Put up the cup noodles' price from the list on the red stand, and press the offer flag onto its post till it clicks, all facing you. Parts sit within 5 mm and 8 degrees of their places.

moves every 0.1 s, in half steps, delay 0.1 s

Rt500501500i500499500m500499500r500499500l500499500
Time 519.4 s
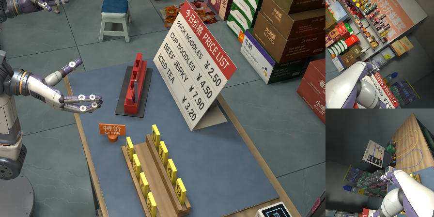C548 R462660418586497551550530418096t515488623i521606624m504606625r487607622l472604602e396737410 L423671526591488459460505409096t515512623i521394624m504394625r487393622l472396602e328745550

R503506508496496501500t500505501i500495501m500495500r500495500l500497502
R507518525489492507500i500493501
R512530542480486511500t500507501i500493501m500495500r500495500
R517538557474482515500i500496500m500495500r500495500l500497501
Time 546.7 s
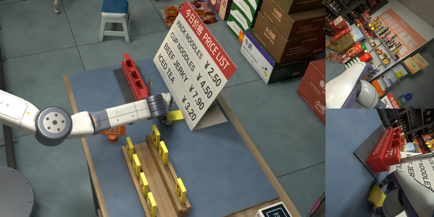C548 R518761480546588511476500597031t514514625i515578626m506544575r490540566l478539560e434703415 L400671555598488486486505401096t515512623i521394624m504394625r487393622l472396602e302745552

Rt501504500i500493500
Rt501505500i501493500
Rt501501500i501497500
Rt501510499i501488498m500500499r500500499l501500499
R501500498t502520496i503478494m500500497r500500497l501500497
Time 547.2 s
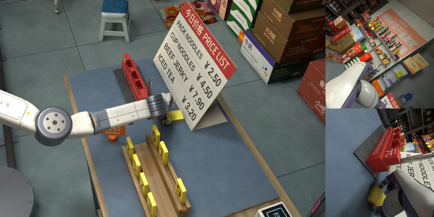C548 R518761480546588512476500597028t514516625i515575626m506544574r490540566l478539560e434703415 L400671555598488486486505401096t515512623i521394624m504394625r487393622l472396602e302745552

R501486498t503530492i504469490m500500497
R500466500t503528493i504473492m500500497r500500497l501500497
R499444502t501519496i502482495m500500497r500500497l501500497e508474477
R497442501t501513498i502487498m500500497r500500497
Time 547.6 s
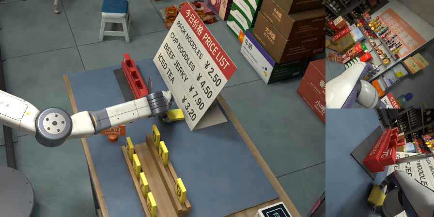C548 R518758479545588511476500597025t515518625i515572625m506544571r490540563l479539557e435702413 L401671555598488486486505401096t515512623i521394624m504394625r487393622l472396602e302745552

R500462500i501487497m500500497r500500497l500500498
Rm500500497r500500497l500500498
Rm500500497l500500498
R500502500
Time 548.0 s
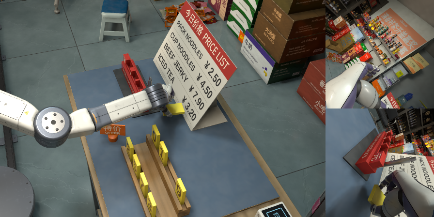C548 R518750480545588511476500597026t515517625i515573625m506544566r490540559l479539553e436698411 L400671555598488486486505401096t515512623i521394624m504394625r487393622l472396602e303745552

R498498499m500500497r500501498l500501499
R496468500499500502500
R492430503500500504500
R485400509500502509500t500515497i502486497m500501499r499501499l500501499
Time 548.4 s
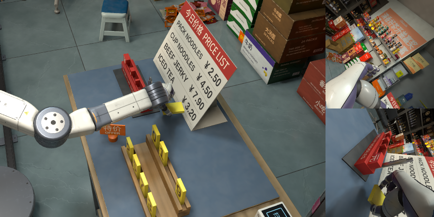C548 R518748480545589511476500597026t515517625i515573625m506544563r491540557l479540552e436698410 L400671555598488486486505401096t515512623i521394624m504394625r487393622l472396602e303745552

R475392511500504515500t500514498i502487498
R464390517498504523500r499502499l500501499e515450500
R456396520499504528500e515452506
R449402526499506532500t501516497i502484496e513458515
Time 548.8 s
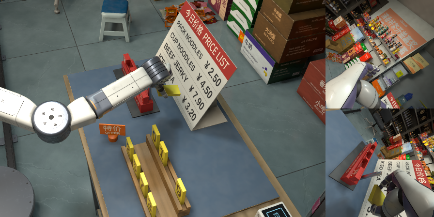C548 R511725482534594510479497598026t514517624i515573626m506545562r490542556l478541551e438689408 L400671555598488486486505401096t515512623i521394624m504394625r487393622l472396602e303745552

R443412530497508536500e513460521
R440424533498508540500t501513498i501486497r500501500
R438438532498508540500
R439452530498508540500t502516497i502485497
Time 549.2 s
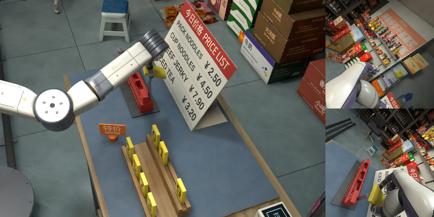C548 R501709488513599508484494599026t514517624i515573625m506545562r490543556l478542551e440681411 L400671555598488486486505401096t515512623i521394624m504394625r487393622l472396602e302745551

R439460530498508540500
R439470530498508540500t501515497i502486497
R439478530498506540500t500513498i501487498
R439486530499508541500t501513498
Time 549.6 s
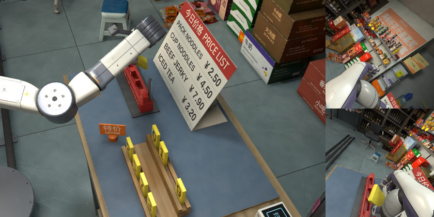C548 R485700495482598507493492599026t515517624i515573625m506545562r490543556l478542551e441679415 L400671555598488486486505401096t515512623i521394624m504394625r487393622l472396602e302745551

R439492530499508541500i501487497
R437500529498508539500
R437508529498508539500
R440518528498508540500e493528497
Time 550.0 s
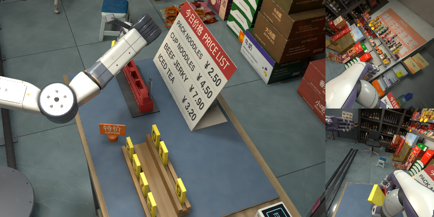C548 R473698500459591507500492600026t515517624i515573625m506545562r490543556l478542551e441682418 L400671555598488486486505401096t515512623i521394624m504394625r487393622l472396602e302745552

R439526530498508540500e493530497
R437538529498508540500e490538493
R437548529500508539500
R438566527498508539500
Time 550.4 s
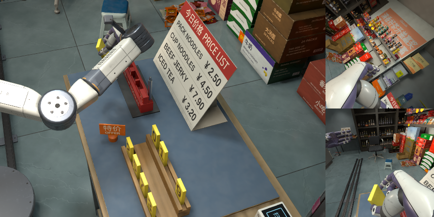C548 R458704507433574509508495600026t515517624i515573625m506545562r490543556l478542551e440688417 L400671555598488486486505401096t515512623i521394624m504394625r487393622l472396602e302745552

R440582528498508539500
R448596525498506534500
R456604520499506528500
R470608513500504520500e476550505
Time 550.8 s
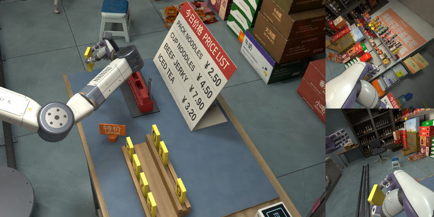C548 R447718512418556512514498599026t515517624i515573625m506545562r490543556l478542551e436701417 L400671555598488486486505401096t515512623i521394624m504394625r487393622l472396602e302745552

R479608508501504513500
R489592504t500515497i502486497
R494570504t501518496i503483496
R499538502500500500500t501521496i503480495
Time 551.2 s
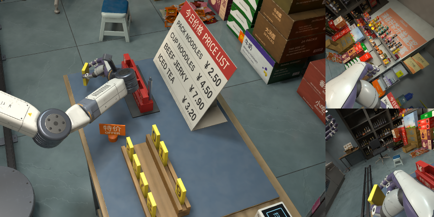C548 R441739514413547514516500599026t515517624i515573625m506545562r490543556l478542551e431711419 L400671555598488486486505401096t515512623i521394624m504394625r487393622l472396602e302745552

R498516499t501514498i502486497
Rt501513498i501487497
hold
Rt501515497i501486497
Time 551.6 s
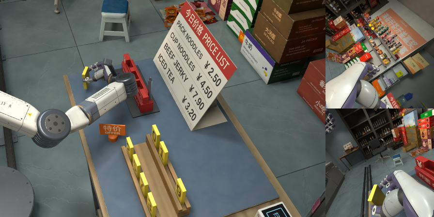C548 R441744514413547514516500599026t514517624i515573625m506545562r490543556l478542551e430713421 L400671555598488486486505401096t515512623i521394624m504394625r487393622l472396602e302745552

R502502501498500499500t502519496i502481496
R505510502493500495500t502522495i503478494
R507518503492500494500t502525494i503476493
R504520502t502519497i502481496
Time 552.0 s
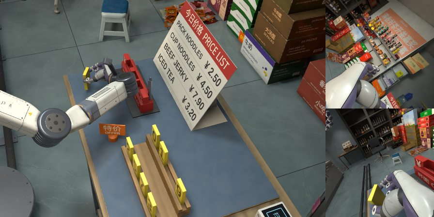C548 R442745514414548514516501599026t514518624i515573625m506545562r490543556l478542551e430712421 L400671555598488486486505401096t515512623i521394624m504394625r487393622l472396602e302745552

R499520502498500499500t502513498i502487498
R500518500
R500512500t501513498
hold
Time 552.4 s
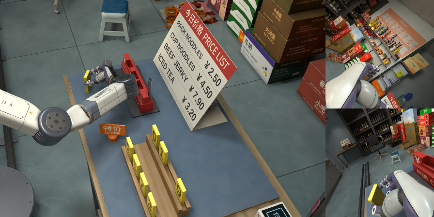C548 R442749515414550512516504599026t515518624i515573626m506545562r490543556l478542551e430713423 L400671555598488486486505401096t515512623i521394624m504394625r487393622l472396602e302745552

R500502500
hold
R500502500
Rt501513498i501487497
Rt500505499i500495499
R502500501t500499500i500501500
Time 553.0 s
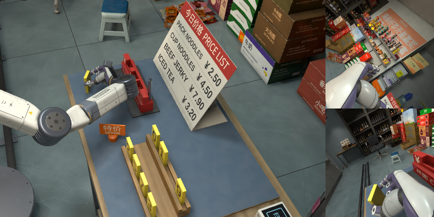C548 R442749515414550513516503599026t515517624i516573626m506545562r490543556l478542551e430713423 L400671555598488486486505401096t515512623i521394624m504394625r487393622l472396602e302745552

R503500499t500497500i500503500
Rt500496500i500505500
R503498499t500488500i500514500m500499504r500498503l500499503
R504496500t501491500i500512500m500499506r500497504
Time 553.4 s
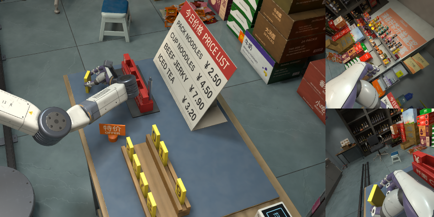C548 R443749515414550512516504599030t515514624i516575626m506545562r490543556l478542551e430713423 L400671555598488486486505401096t515512623i521394624m504394625r487393622l472396602e302745552

R516490498t501495500i500507500m500500507r500498507l501498506
R529482498m500500506
R537466496t500501500m500500505r500500504l500500503
R532452497l500500502
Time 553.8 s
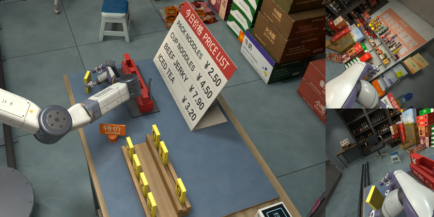C548 R446747514414550513517504599045t516505624i516588626m506544570r490540563l479539557e431711424 L400671555598488486486505401096t515512623i521394624m504394625r487393622l472396602e302745552

R504446500m500500502r500500502
R472450503e507484468
R459466504l501500501
R463484504
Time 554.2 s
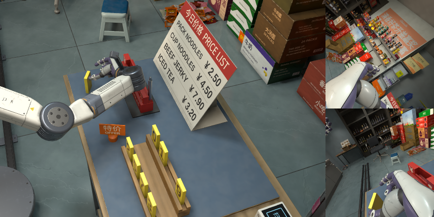C548 R448739514414550512516504599044t515506624i516588626m506544574r490540565l478539559e433708423 L400671555598488486486505401096t515512623i521394624m504394625r487393622l472396602e302745552

R479498504
hold
hold
hold
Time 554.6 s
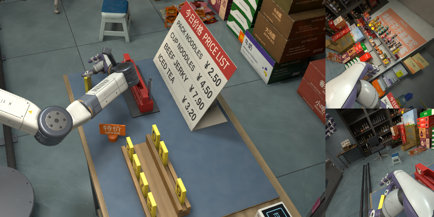C548 R442736515414550512516504599044t515506624i516588626m506544574r490540566l479539559e433708419 L400671555598488486486505401096t515512623i521394624m504394625r487393622l472396602e302745552

R498500499
hold
Rt500497500i501504500m500500508
Rt500490501i504511500m499508529
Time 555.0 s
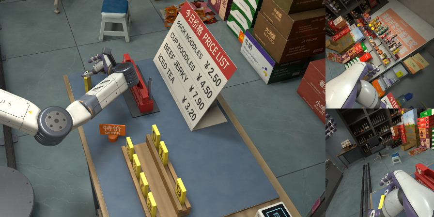C548 R442736515414550513516504599044t515506624i516588626m506544574r490540566l479539559e433708419 L400671555598488486486505401096t515512623i521394624m504394625r487393622l472396602e302745552

Rt500485500i506512500m499535546
Rt500486498i506512498m501559538
Ri504507498m501545519
Rm501526502
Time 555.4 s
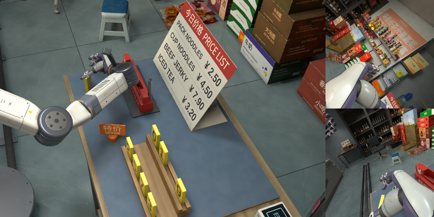C548 R442736515414550512516504599091t515490624i522603625m506589625r490540566l479539559e433708419 L400671555598488486486505401096t515512623i521394624m504394625r487393622l472396602e302745552

Ri501502500m500511500
hold
Rt500506501i500495501m500495500
R501500498500508500500t500517502i500488502m500489500
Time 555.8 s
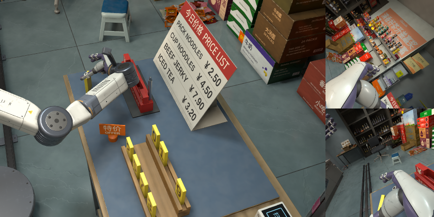C548 R442736515414550513516504599096t515488623i524606624m506605626r490540566l479539559e433708419 L400671555598488486486505401096t515512623i521394624m504394625r487393622l472396602e302745552

R499500497498518499500t500516501i500486501m500489500
R498502495498528499500t500512500i500488500m500488500
R497502492501534498500t500511500i500490500m500488500
R495502491501538498500t500514500i500490500m500488500
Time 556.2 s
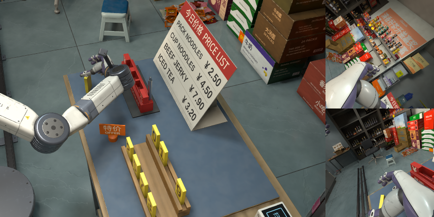C548 R442736515416550521527504596070t515505624i523590626m506592626r490540566l479539559e431708413 L400671555598488486486505401096t515512623i521394624m504394625r487393622l472396602e302745552

R495502491501540498500t500512500i500489500m500488500
R494502493501542498500t500503500i500489500m500493500
R496502494501542498500t500502500i500495500m500495500
R494502493500540500500t500500499m500499500
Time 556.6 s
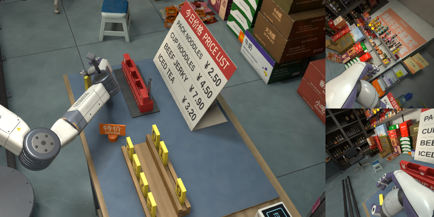C548 R441736514428552546556503583043t515518625i523575626m506577626r490540566l479539559e428708399 L400671555598488486486505401096t515512623i521394624m504394625r487393622l472396602e302745552

R494504493498540499500t500510498i500496499m500494498r500500499l500500499e497464453
R493504495498536499500t500502500i500497500m500498500r500500501l500499500e503458462
R497500497501532498500t500509499i500493499m500495499r500500499l500500499
R497502497501528498500t500497501i500501500m500501501r500500501l500500501
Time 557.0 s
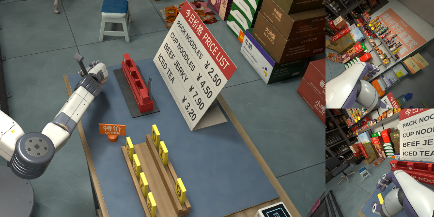C548 R441737513443553563576503565034t515523624i523572625m506573625r490540566l479539559e427702389 L400671555598488486486505401096t515512623i521394624m504394625r487393622l472396602e302745552

R495502498500526500500
R492502499500524500500e474536484
R495502498500526500500
R495504496501530498500
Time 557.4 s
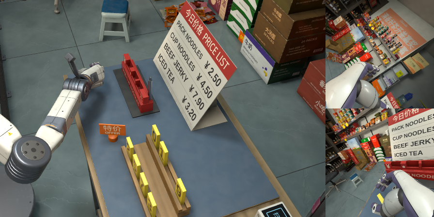C548 R440737513456553572586503551037t515521624i523573625m506573625r490540566l479539560e425701386 L400671555598488486486505401096t515512623i521394624m504394625r487393622l472396602e302745552

R497504497501536498500
R495504498501540498500
R495504498501542498500
R493506497499542497500
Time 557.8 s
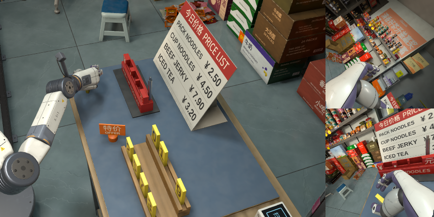C548 R440738513476553581596501528037t515521624i523573625m506573625r490540567l479539560e414717385 L400671555598488486486505401096t515512623i521394624m504394625r487393622l472396602e302745552

R493508497499542497500
R494508499500540500500
R494508499500538500500
R493510501498532499500e449550541
